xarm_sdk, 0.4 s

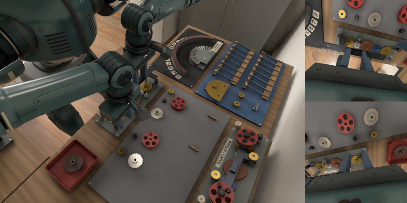R 388 -100 63, 0 0 -100, 0 -100 0, 32. L 335 46 85, -1 1 -100, 0 -100 -1, 31. Base. Camera 604 -290 550, -31 49 -81, 82 57 2
right.set_servo_cartesian([387.9, -99.9, 62.5, -179.9, 0.2, -0.1])
right.set_gripper_position(244)
left.set_servo_cartesian([334.6, 45.5, 84.7, -179.6, 0.4, -0.2])
left.set_gripper_position(242)
base.move(0.0, 0.0, 0.0)

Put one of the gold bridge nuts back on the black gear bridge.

right.set_servo_cartesian([421.3, -162.9, 52.6, -180.0, 0.6, -0.1])
left.set_servo_cartesian([334.4, -3.4, 79.2, -179.9, 0.3, -0.2])
left.set_gripper_position(4)
base.move(-0.2, 0.1, 0.0)
